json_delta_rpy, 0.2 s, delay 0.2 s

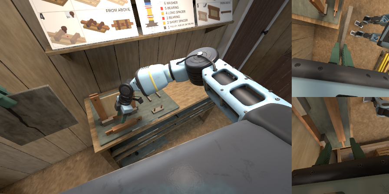R 476 -13 142, -5 33 -94, -99 -16 0, 48. L 376 223 472, 4 -24 -97, -99 -17 0, 8. Base. Head -20 45. Camera 97 -28 659, 67 -24 -71, -34 -94 0

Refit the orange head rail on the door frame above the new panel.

{"right": {"position": {"x": 0.4, "y": 0.3, "z": -6.9}}, "left": {"grip": 0.00}}
